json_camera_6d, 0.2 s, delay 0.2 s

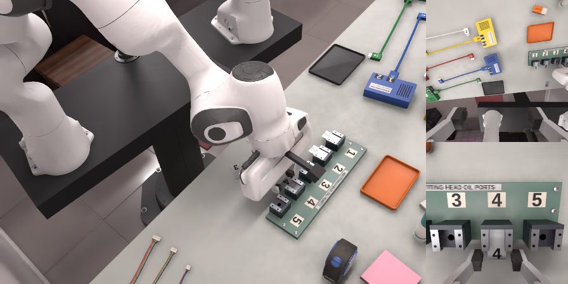R 151 80 881, 30 72 62, -66 63 -41, 37. L 417 -303 758, 11 63 77, -75 56 -35, 80. Camera 1578, -11 -63 -77
{"right": {"position": [0.151, 0.080, 0.881], "rotation": [0.690, 0.285, -0.666, -0.659, 0.628, -0.414], "gripper": 0.037}, "left": {"position": [0.417, -0.303, 0.758], "rotation": [0.654, 0.536, -0.533, -0.748, 0.565, -0.349], "gripper": 0.080}}

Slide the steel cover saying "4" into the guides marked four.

{"right": {"position": [0.142, 0.065, 0.872], "rotation": [0.690, 0.286, -0.665, -0.659, 0.627, -0.415], "gripper": 0.077}, "left": {"position": [0.417, -0.303, 0.758], "rotation": [0.654, 0.536, -0.533, -0.748, 0.565, -0.349], "gripper": 0.080}}
